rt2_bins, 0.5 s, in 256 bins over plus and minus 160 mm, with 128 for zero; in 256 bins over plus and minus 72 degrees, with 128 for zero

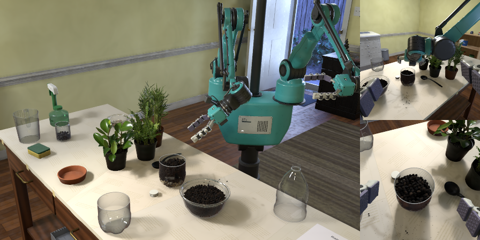R 624 -330 207, 17 -75 -64, -98 -15 -10, 116. L 556 120 401, 4 -100 -7, -96 -6 26, 116. Camera 1992 -286 833, -92 -6 -38, -7 100 1

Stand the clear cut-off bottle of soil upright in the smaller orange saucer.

0 131 128 126 124 130 131 0 128 128 128 128 128 128 0
